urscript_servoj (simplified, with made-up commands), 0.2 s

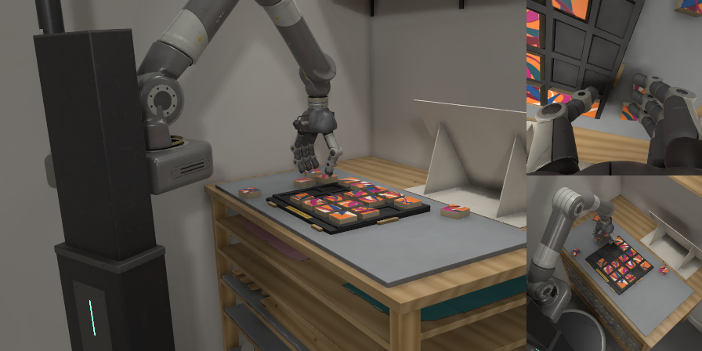R joints 17 37 10 103 -18 47 -98, 602 -75 90, 1 4 -100, 15 99 4, 55, tips 0 -40 176, 30 38 178, 0 38 178, -30 38 178. Torso joints 827. Base. Camera -777 -997 482, 75 62 -24, 62 -78 -6
servoj([0.3012, 0.6448, 0.1793, 1.8010, -0.3123, 0.8171, -1.7127])
rq_move(162)
set_thumb([0.000, -0.040, 0.176])
set_index([0.030, 0.038, 0.178])
set_middle([0.000, 0.038, 0.178])
set_ring([-0.030, 0.038, 0.178])
set_torso([0.827])
set_base([0.000, 0.000, 0.0000])

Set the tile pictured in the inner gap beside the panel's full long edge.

servoj([0.1893, 0.6813, 0.1651, 1.7423, -0.3309, 0.8460, -1.6876])
rq_move(161)
set_thumb([0.000, -0.041, 0.176])
set_middle([0.000, 0.039, 0.178])
set_ring([-0.030, 0.039, 0.178])
set_base([0.000, 0.000, 0.0001])
